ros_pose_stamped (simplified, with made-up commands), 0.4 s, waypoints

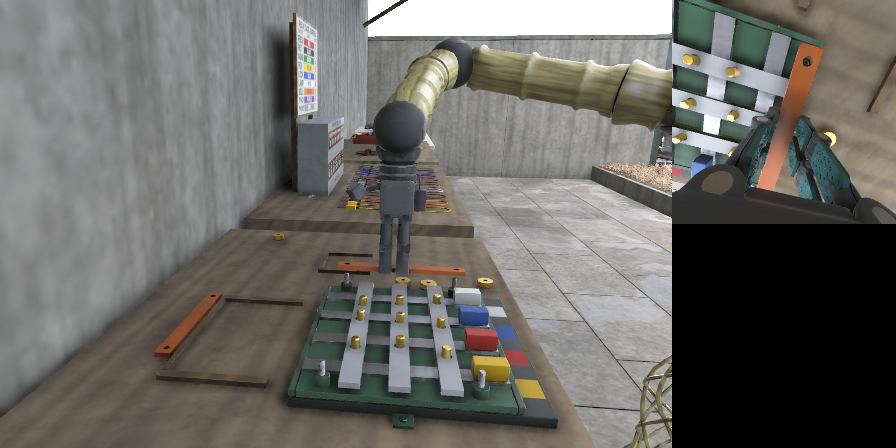R 698 -140 84, 1 1 -100, -25 -97 -1, 24. Base. Camera 907 664 373, -13 -96 -26, -99 13 1
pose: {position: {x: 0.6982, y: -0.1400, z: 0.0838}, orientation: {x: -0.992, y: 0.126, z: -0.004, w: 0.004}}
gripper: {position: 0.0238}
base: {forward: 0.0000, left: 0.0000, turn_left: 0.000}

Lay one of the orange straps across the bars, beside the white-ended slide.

pose: {position: {x: 0.6988, y: -0.1409, z: 0.0810}, orientation: {x: -0.992, y: 0.125, z: 0.001, w: 0.000}}
gripper: {position: 0.0000}
base: {forward: 0.0001, left: 0.0000, turn_left: 0.000}
